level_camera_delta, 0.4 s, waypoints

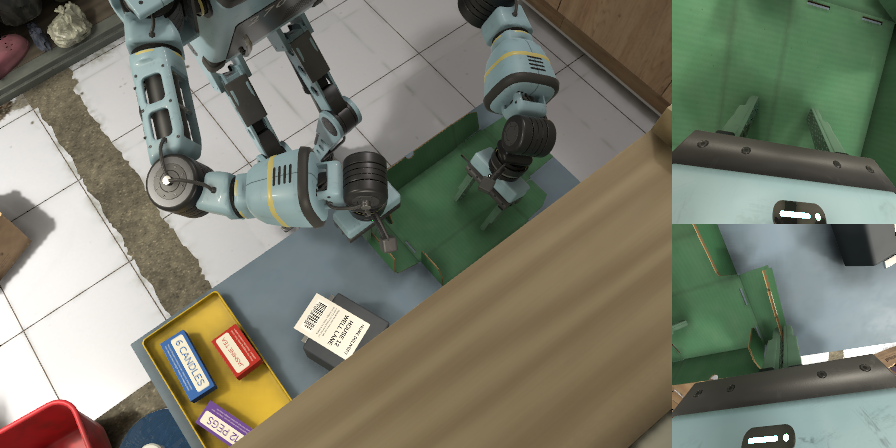R 3 1035 448, 2 100 2, -80 3 -60, 2. L 215 1116 526, -35 91 -24, -58 -1 81, 69. Base. Camera 1914, -5 91 41, 100 6 0

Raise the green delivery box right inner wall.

R540470528502500499498 L498510501501501500501 B500500500
